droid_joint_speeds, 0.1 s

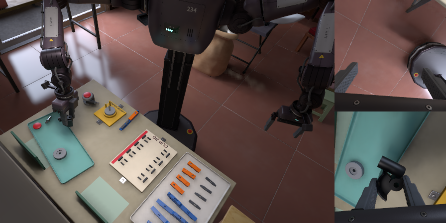R joints 87 72 -109 101 -57 -11 28, 479 -377 99, 22 0 -98, -98 4 -22, 41. L joints -5 124 -27 111 -49 21 112, 344 503 202, 0 0 -100, 0 -100 0, 110. Torso joints 794. Base. Camera 973 91 908, -64 -7 -77, -23 97 10

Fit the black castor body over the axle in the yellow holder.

[-0.16, -0.09, 0.18, 0.51, -0.55, -0.31, 2.20, 0.73, 0.02, 0.00, -0.02, 0.01, 0.01, -0.01, 0.00, 0.00, 0.002, 0.000, 0.000, 0.00]
